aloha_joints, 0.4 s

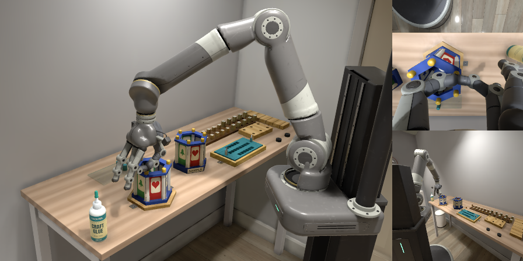R joints 31 20 25 107 -28 64 -59, 558 -83 139, 1 -1 -100, 76 65 0, 0, tips 0 -11 155, 30 94 176, 0 5 157, -30 96 176. Torso joints 648. Base. Camera 524 1062 788, -10 -91 -40, -100 9 4
[0.534, 0.343, 0.440, 1.867, -0.488, 1.124, -1.024, 0.00, 0.000, -0.011, 0.155, 0.030, 0.094, 0.176, 0.000, 0.005, 0.157, -0.030, 0.096, 0.176, 0.648, 0.000, 0.000, 0.000]

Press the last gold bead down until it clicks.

[0.522, 0.285, 0.451, 1.804, -0.496, 1.265, -1.078, 0.25, 0.000, -0.033, 0.159, 0.030, 0.122, 0.159, 0.000, 0.031, 0.160, -0.030, 0.120, 0.161, 0.648, 0.000, 0.000, 0.000]
